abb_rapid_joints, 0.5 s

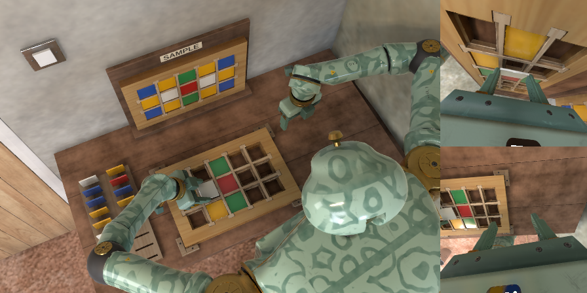R joints 91 51 -100 118 -126 96 38, 395 -216 225, 0 1 -100, 0 -100 -1, 72. L joints 69 38 -107 86 124 -44 118, 411 105 59, -10 -59 -80, 98 -17 0, 55. Torso joints 438. Base. Camera -21 288 1384, 36 -21 -91, -55 -84 -2
T_ROB_R: MoveAbsJ [90.7,51.3,-99.7,117.7,-125.9,96.0,38.2], vmax, fine, tool0;
T_ROB_R: g_MoveTo 71.9;
T_ROB_L: MoveAbsJ [69.3,38.1,-106.9,86.2,124.1,-43.9,118.5], vmax, fine, tool0;
T_ROB_L: g_MoveTo 54.9;
Set_torso [438.3];
Set_base [0.0,0.0,0.0];

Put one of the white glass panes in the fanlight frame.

T_ROB_L: MoveAbsJ [68.1,38.1,-105.9,85.1,125.2,-44.3,116.6], vmax, fine, tool0;
T_ROB_L: g_MoveTo 44.9;
Set_base [0.0,-0.1,0.0];
